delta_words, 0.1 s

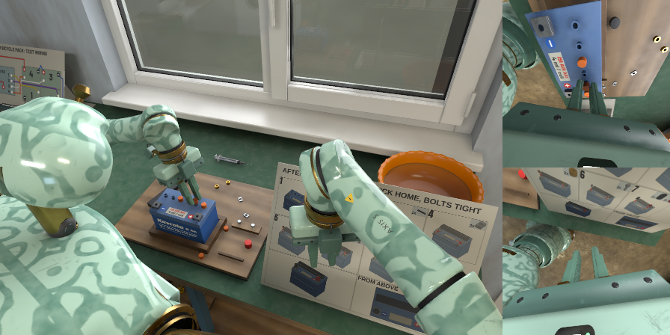R 85 544 368, 1 100 0, 100 -1 4, 21. L -196 637 627, 21 96 -18, 68 -1 73, 13. Base. Camera 772, -5 66 75, 100 8 0

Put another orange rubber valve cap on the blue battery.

L right 1 down 2 near 1 tipaway 0 close 1 B500500500
